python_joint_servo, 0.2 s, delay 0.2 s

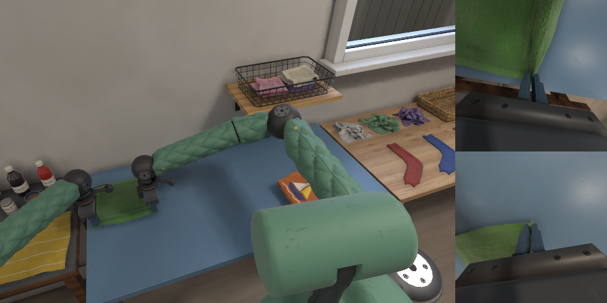R joints 99 7 -108 90 -81 73 -5, 738 199 812, 0 0 -100, -100 9 0, 5. L joints 93 63 -100 104 89 -82 -54, 759 414 810, 1 0 -100, -100 9 -1, 6. Torso joints 535. Base. Camera -73 221 1714, 71 -29 -64, -39 -92 -1
right.servo_j([1.734, 0.123, -1.878, 1.564, -1.406, 1.279, -0.087])
right.gripper.move(0.005)
left.servo_j([1.627, 1.098, -1.749, 1.815, 1.553, -1.428, -0.939])
left.gripper.move(0.006)
torso.move(0.535)
base.move(0.000, 0.000, 0.000)

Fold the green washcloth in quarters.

right.servo_j([1.748, 0.135, -1.876, 1.672, -1.421, 1.268, 0.008])
right.gripper.move(0.007)
left.servo_j([1.631, 1.171, -1.748, 1.930, 1.539, -1.437, -0.897])
left.gripper.move(0.007)
